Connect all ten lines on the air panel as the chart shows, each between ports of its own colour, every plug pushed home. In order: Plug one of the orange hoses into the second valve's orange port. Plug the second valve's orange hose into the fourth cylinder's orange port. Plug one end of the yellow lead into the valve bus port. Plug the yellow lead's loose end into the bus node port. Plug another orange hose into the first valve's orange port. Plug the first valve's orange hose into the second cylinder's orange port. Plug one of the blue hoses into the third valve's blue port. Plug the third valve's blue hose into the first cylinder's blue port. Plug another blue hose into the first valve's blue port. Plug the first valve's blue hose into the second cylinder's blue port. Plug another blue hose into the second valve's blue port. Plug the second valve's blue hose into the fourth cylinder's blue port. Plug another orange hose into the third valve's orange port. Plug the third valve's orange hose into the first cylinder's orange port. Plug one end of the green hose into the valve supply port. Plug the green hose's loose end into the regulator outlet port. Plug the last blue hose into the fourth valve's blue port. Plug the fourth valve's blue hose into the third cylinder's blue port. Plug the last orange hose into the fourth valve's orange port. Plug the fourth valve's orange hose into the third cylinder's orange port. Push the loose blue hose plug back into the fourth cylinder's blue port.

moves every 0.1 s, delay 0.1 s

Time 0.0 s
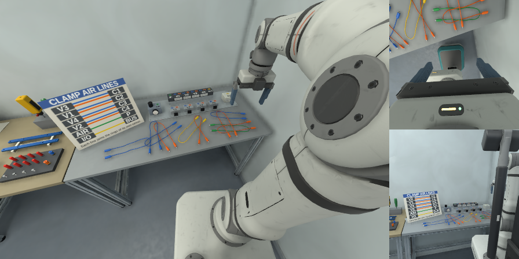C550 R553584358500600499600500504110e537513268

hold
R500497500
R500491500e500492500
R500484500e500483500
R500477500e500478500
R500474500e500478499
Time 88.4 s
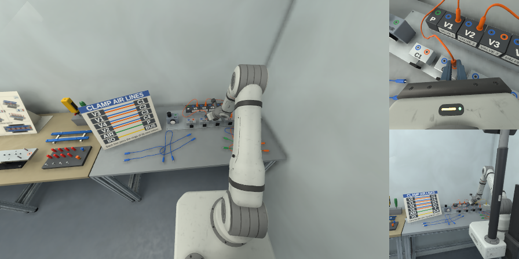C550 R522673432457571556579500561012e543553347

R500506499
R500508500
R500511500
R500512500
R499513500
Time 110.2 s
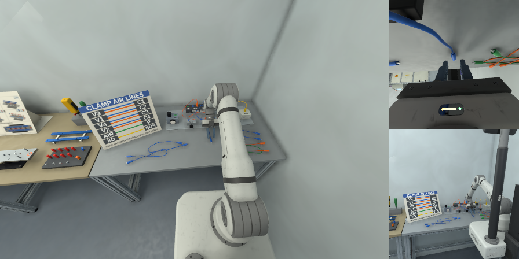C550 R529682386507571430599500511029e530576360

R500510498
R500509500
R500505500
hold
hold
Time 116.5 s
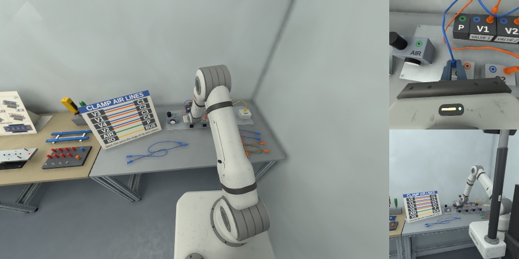C550 R488676428479572566595500530011e514553343

hold
R500498499
R500499499501500500510
R500500499
R500500499500500500500
hold
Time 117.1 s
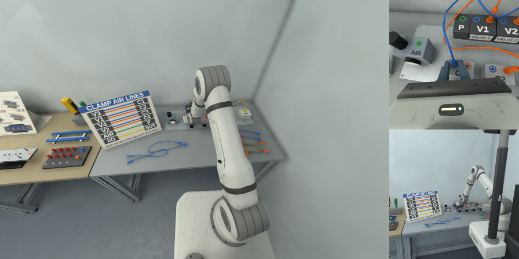C550 R488676428479572567595500530021e514553344

R500498499
R503487490
R506477481499500499500
R506474479494499496500
R504479482488498493508
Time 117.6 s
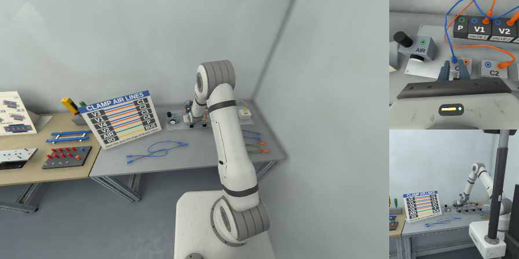C550 R490669423480573565595499530021e515548340

R502484485484497493500
R502486486483496493500
R501488487483495493500
R499490486483494493500
R497493484483494493500
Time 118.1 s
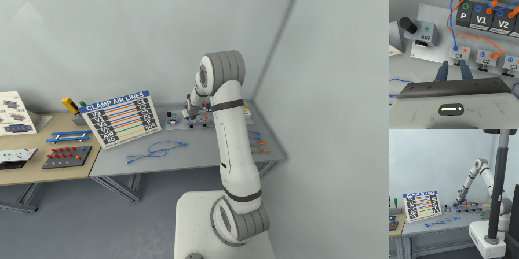C550 R491661415487590541593497538029e517539331

R495494483484494492500
R493497483484493492500
R491500483484492492500
R490502483485492492500
R489503483486492491500
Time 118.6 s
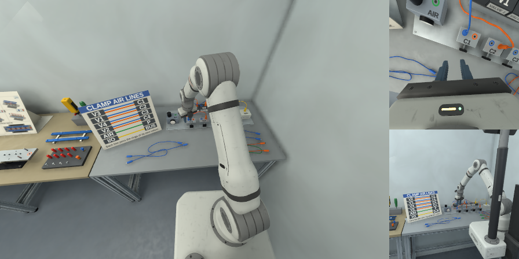C550 R487660406497599512586496550029e514540332

R488505483487491491500
R487507483487490491500
R486507483487489491500
R486508484488488491500
R485509483490488491500
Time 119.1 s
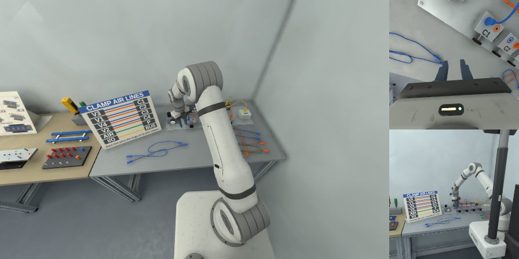C550 R482662398512599491577496564029e505547336

R486509483491487491500
R486509483491486491500
R486510483492486491500
R485511483493486491500
R486511483494485491500
